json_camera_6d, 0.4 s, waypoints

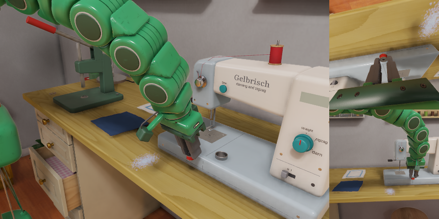R 65 98 645, 30 74 61, -69 -27 67, 18. Camera 1217, 0 -93 -38
{"arm": {"position": [0.065, 0.098, 0.645], "rotation": [-0.660, 0.619, -0.426, -0.689, -0.273, 0.671], "gripper": 0.018}}

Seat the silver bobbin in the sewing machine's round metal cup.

{"arm": {"position": [0.125, 0.074, 0.648], "rotation": [-0.660, 0.619, -0.427, -0.690, -0.273, 0.671], "gripper": 0.015}}
